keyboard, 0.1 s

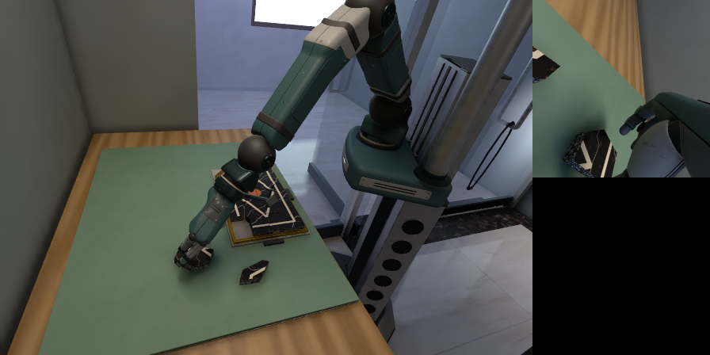R -104 462 397, -42 90 13, -36 -3 -93, 44, tips 16 6 124, 15 87 125, 6 43 75. Base. Camera 515, 6 56 83, 99 -11 0

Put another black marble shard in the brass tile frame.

-
